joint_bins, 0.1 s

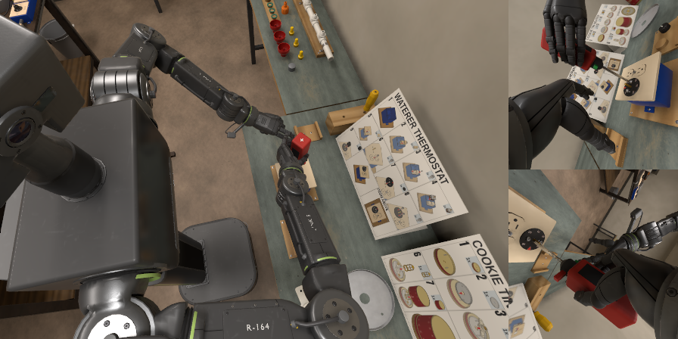R joints 76 16 -111 102 0 -17 -7, 455 158 250, 76 51 -40, -61 76 -20, 35, tips 21 13 104, 18 62 106, 2 59 107, -10 56 102, -24 83 88. L joints -11 71 -31 125 -10 -24 46, 418 260 182, 45 6 -89, -71 62 -32, 81, tips 13 11 103, 20 -89 104, 5 -89 105, -8 -34 56, -18 -33 50. Torso joints 939. Base. Camera 286 -184 953, 3 40 -92, 98 -20 -6

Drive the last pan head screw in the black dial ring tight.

131 127 128 129 131 128 129 65 128 128 128 128 128 128 128 128 128 128 128 128 128 128 128 128 128 128 128 128 128 128 255 128 128 128 128 128 128 128 128 128 128 128 128 128 128 128 128 128 128 128
